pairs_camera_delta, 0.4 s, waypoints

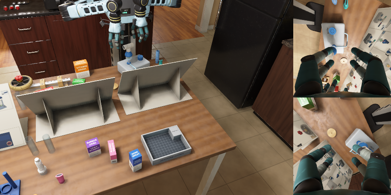R -172 -311 1249, -3 75 66, 24 -63 73, 50, tips 19 -33 131, 19 33 131, -19 33 131, -19 -33 131. L -43 -364 1306, -5 75 66, 61 54 -57, 42, tips 18 29 131, 19 -29 131, -19 -29 131, -19 29 131. Base. Camera 1731, 3 -75 -66

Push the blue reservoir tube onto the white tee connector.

R: position x=+117 y=-70 z=+84 rotation rx=+1.3 ry=-22.2 rz=-19.5 grip=-1 thumb thumb_x=+0 thumb_y=+0 thumb_z=+0 index index_x=+0 index_y=+0 index_z=+0 middle middle_x=+0 middle_y=+0 middle_z=+0 ring ring_x=+0 ring_y=+0 ring_z=+0 | L: position x=+142 y=+56 z=+15 rotation rx=+0.0 ry=+0.2 rz=-0.2 grip=+1 thumb thumb_x=+0 thumb_y=+0 thumb_z=+0 index index_x=+0 index_y=+0 index_z=+0 ring ring_x=+0 ring_y=+0 ring_z=+0 | base forward=+0 left=+0 turn_left=+0.0
